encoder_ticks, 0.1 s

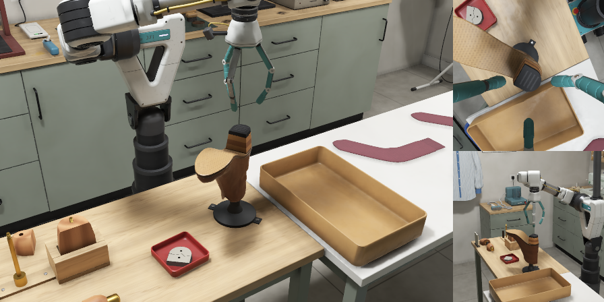R joints 118 15 -90 79 -67 101 121, 491 63 339, 0 0 -100, -57 82 0, 71, tips 0 -42 199, 36 21 200, -36 21 199. Torso joints 324. Camera 1449 -531 862, -74 43 -51, 49 87 1
3396,2214,1024,2946,1283,3192,3429,71,0,-42,199,36,21,200,-36,21,199,324

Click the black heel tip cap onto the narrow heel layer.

3401,2209,1025,2937,1286,3201,3426,71,0,-42,199,36,21,200,-36,21,199,324
